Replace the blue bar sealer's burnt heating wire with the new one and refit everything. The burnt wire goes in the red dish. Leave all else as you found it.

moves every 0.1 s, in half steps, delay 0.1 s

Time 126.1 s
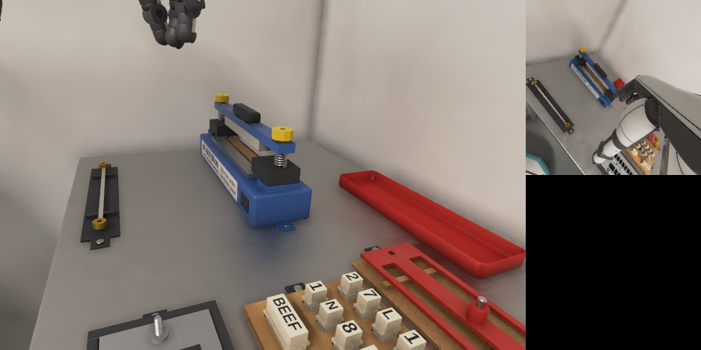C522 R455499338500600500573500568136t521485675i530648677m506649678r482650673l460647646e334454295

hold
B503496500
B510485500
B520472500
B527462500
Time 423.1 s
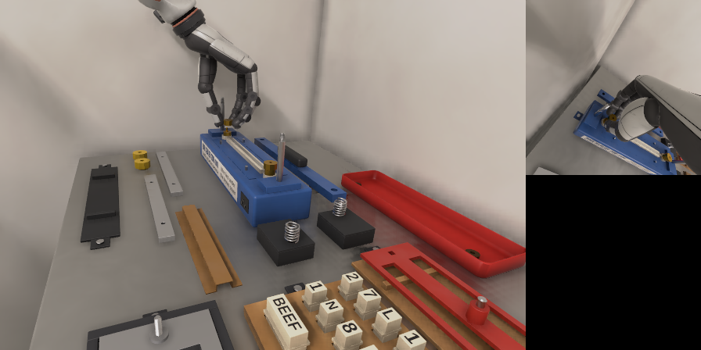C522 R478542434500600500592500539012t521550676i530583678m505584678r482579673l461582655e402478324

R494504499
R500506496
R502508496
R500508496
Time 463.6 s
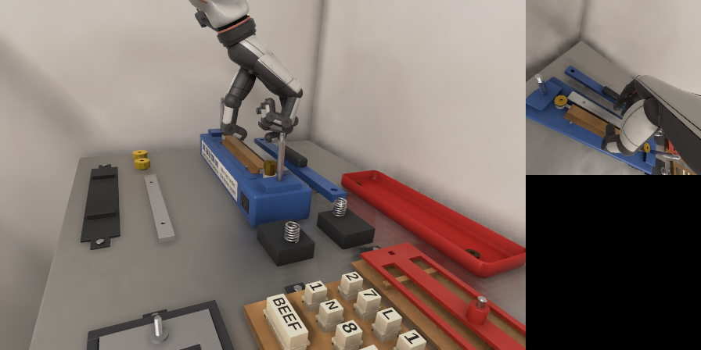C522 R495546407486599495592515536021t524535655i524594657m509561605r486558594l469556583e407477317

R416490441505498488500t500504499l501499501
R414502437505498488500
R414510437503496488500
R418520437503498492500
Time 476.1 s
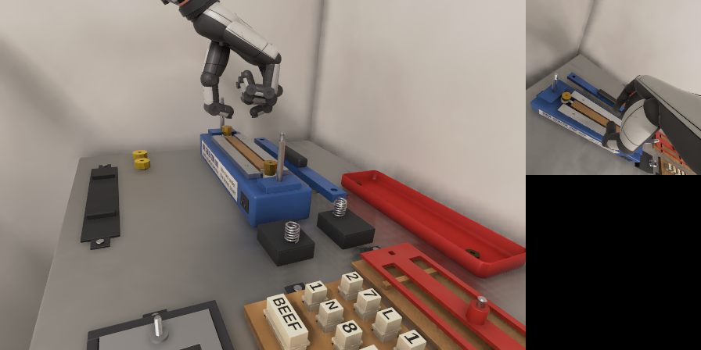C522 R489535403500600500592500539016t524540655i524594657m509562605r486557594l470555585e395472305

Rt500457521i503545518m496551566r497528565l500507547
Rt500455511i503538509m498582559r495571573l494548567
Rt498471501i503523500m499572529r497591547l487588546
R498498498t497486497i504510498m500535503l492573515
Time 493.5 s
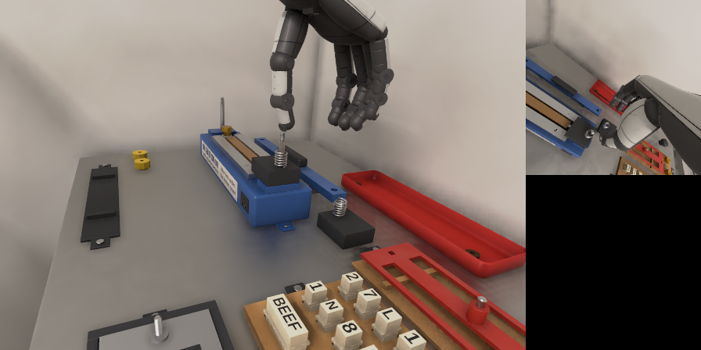C522 R519525368499600501590501544068t522522677i530611678m505611678r482612673l460614655e401473301

R545556472500502498500
R522580486
R507586495
R498572498
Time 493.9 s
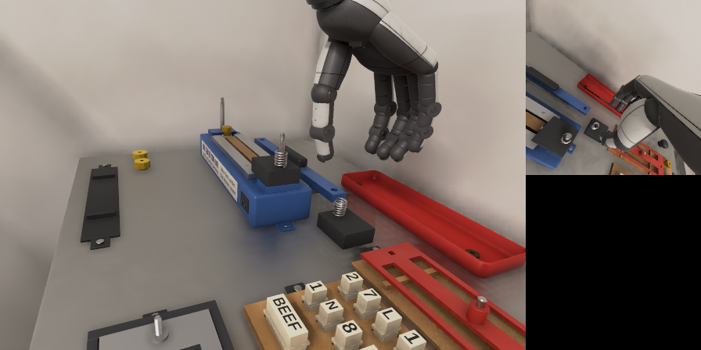C522 R530535361499600501590501543068t522522677i530611678m505611678r482612673l460614655e408474302

R496554500
R496530500
R498512500
hold
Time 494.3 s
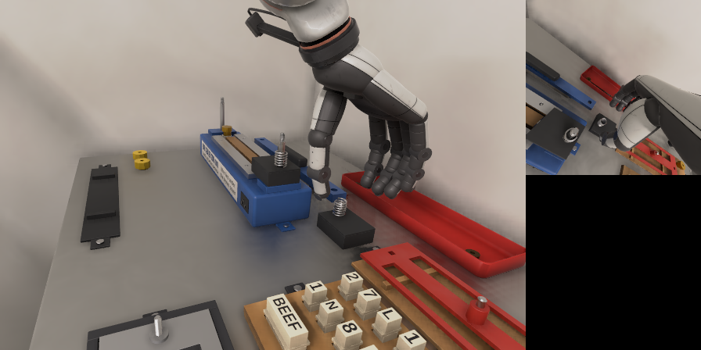C522 R531548361499600501590500543068t522522677i530611678m505611678r482612673l460614655e408474302

hold
hold
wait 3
R496516498
R492536497
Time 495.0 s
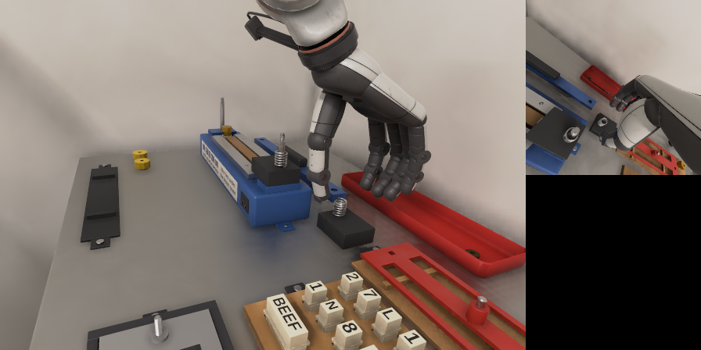C522 R531548361500600501590500543068t522522677i530611678m505611678r482612673l460614655e408474302

R494548497
R496548498
R498542498
R498530498
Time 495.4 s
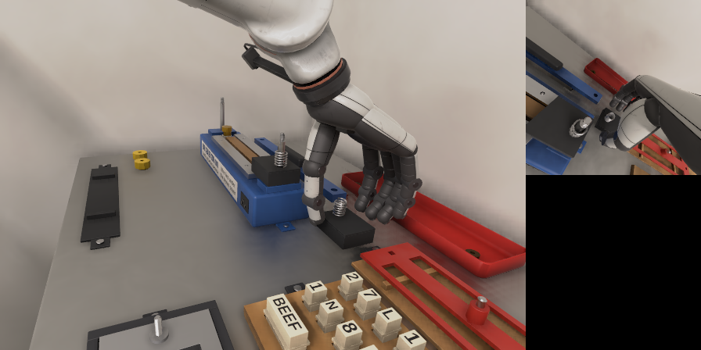C522 R530559361500600500590500543068t522522677i530611678m505611678r482612673l460614655e408474303

R498512500
hold
hold
hold
R500498498t500503500i500497500m500497500r500497500l501498500
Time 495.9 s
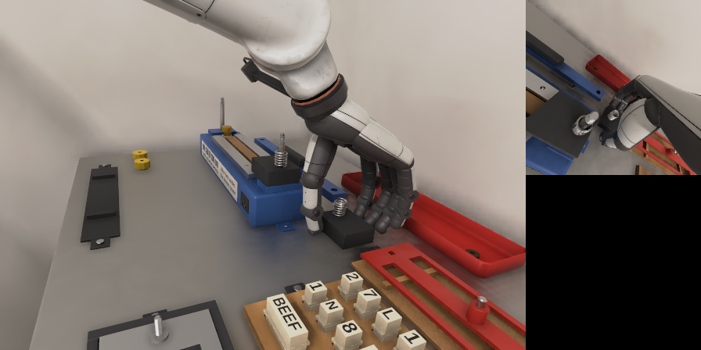C522 R530562361500600501590500543068t522522677i530611678m505611678r482612673l460614655e409475303

Rt500505500i500495500m500495500r500494500l501496500
Rt500505500i500495500m500495500l500496500
Rt500505500i500495500m500495500r500494499l500496500
Rt500504500i500495500m500495500r500494499l500496500
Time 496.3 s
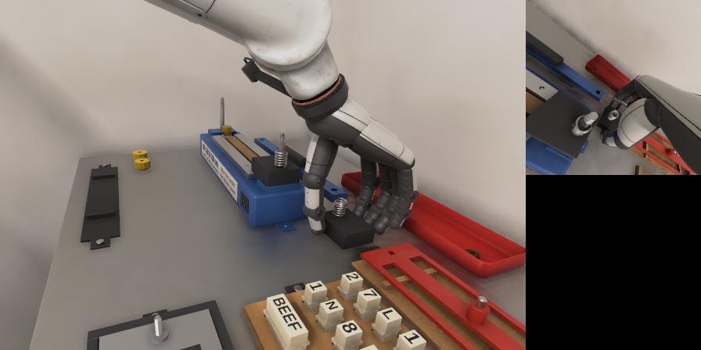C522 R530562361500600501590500543058t522527677i530606678m505606678r482607673l461610655e409475303

Rt499504500i500495500m500495500r500495500l500496500
Rt499504500i500495500m500495500r500496500l500496500
Rt500500499i500499500m500495500r500496500l500496500
Rt500505499i500498499m500499499r500495500l500493500
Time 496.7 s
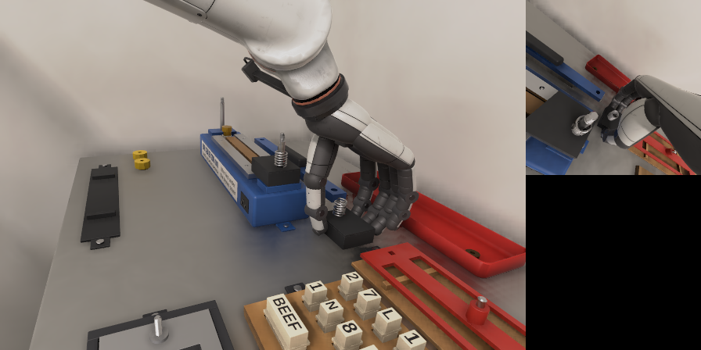C522 R530562361500600501590500543051t521529677i530601678m505601678r482601673l461605655e409475303

Rt501512498i500495499m500499499r500497500
Rt501520497i500492499m500498499r500499500
Rt501519496i500491498m500497499r500498499
Rt500519496i500489498m500495499l500499500
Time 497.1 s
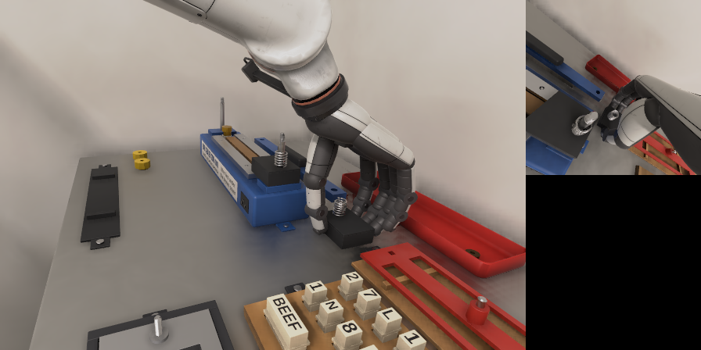C522 R530562361500600501590500543049t522531677i530602678m505601678r482600673l461599655e409475303

hold
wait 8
R498494500
R498476500
R498452500
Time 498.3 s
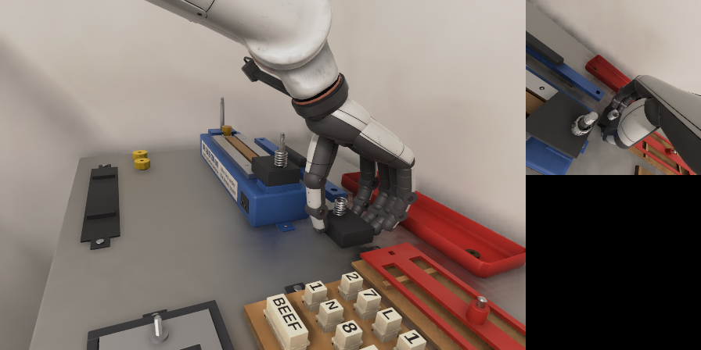C522 R530561361500600501590500543049t522531677i530601678m505601678r482599673l461599655e409475303

R498424498
R500406498
R500398498
R498398502t499518497i499489498
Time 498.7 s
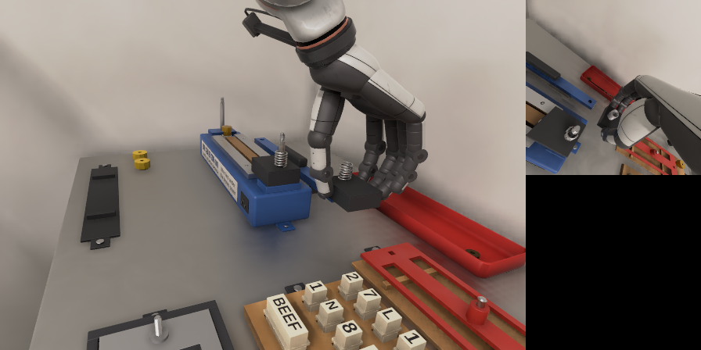C522 R530544361500600501590500543049t522531677i530601678m505601678r482599673l461599655e407474302

R488400515
R477414530
R461446552
R449474571
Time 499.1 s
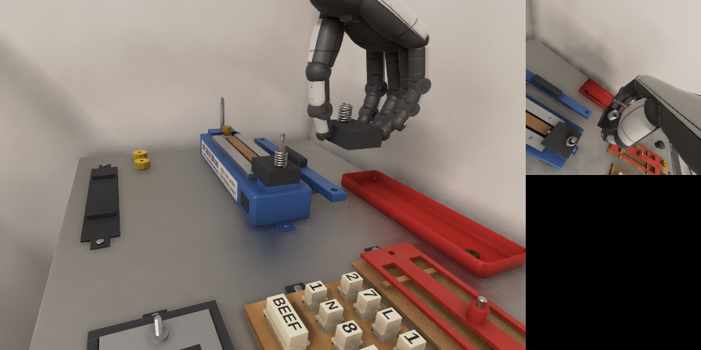C522 R527525366500600501590500543049t522531677i529601678m505601678r482599673l461599655e406474303

R444492581
R441496582
R439500584
R442500581
